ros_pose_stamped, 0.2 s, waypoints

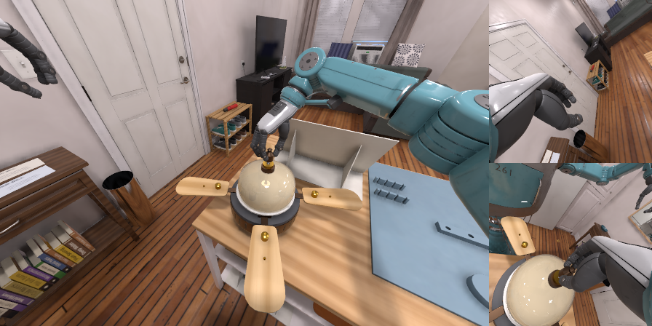R 538 -70 281, -5 -1 -100, -41 91 1, 19, tips 16 30 124, 21 63 126, 4 63 125. L 507 388 466, 34 1 -94, -94 -5 -34, 26, tips 15 -26 124, 21 -68 125, 5 -68 125. Base. Head 0 39. Camera 174 0 544, 78 0 -63, 0 -100 0
right_pose: {position: {x: 0.5381, y: -0.0696, z: 0.2805}, orientation: {x: 0.208, y: -0.978, z: -0.001, w: 0.025}}
right_gripper: {position: 0.0185}
right_thumb: {thumb_x: 0.0156, thumb_y: 0.0296, thumb_z: 0.1239}
right_index: {index_x: 0.0213, index_y: 0.0629, index_z: 0.1256}
right_middle: {middle_x: 0.0044, middle_y: 0.0634, middle_z: 0.1248}
left_pose: {position: {x: 0.5070, y: 0.3883, z: 0.4664}, orientation: {x: -0.714, y: 0.678, z: -0.122, w: 0.124}}
left_gripper: {position: 0.0264}
left_thumb: {thumb_x: 0.0151, thumb_y: -0.0263, thumb_z: 0.1242}
left_index: {index_x: 0.0214, index_y: -0.0676, index_z: 0.1250}
left_middle: {middle_x: 0.0046, middle_y: -0.0679, middle_z: 0.1253}
base: {forward: 0.0000, left: 0.0000, turn_left: 0.000}
head: {pan: 0.000, tilt: 0.681}

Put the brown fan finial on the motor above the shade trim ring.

right_pose: {position: {x: 0.5380, y: -0.0696, z: 0.2760}, orientation: {x: 0.208, y: -0.978, z: -0.001, w: 0.027}}
right_gripper: {position: 0.0035}
right_thumb: {thumb_x: 0.0170, thumb_y: 0.0420, thumb_z: 0.1203}
right_index: {index_x: 0.0210, index_y: 0.0539, index_z: 0.1223}
right_middle: {middle_x: 0.0041, middle_y: 0.0599, middle_z: 0.1240}
left_pose: {position: {x: 0.5069, y: 0.3882, z: 0.4665}, orientation: {x: -0.714, y: 0.678, z: -0.122, w: 0.124}}
left_gripper: {position: 0.0262}
left_thumb: {thumb_x: 0.0149, thumb_y: -0.0261, thumb_z: 0.1242}
left_index: {index_x: 0.0214, index_y: -0.0682, index_z: 0.1250}
left_middle: {middle_x: 0.0045, middle_y: -0.0674, middle_z: 0.1252}
head: {pan: -0.001, tilt: 0.682}
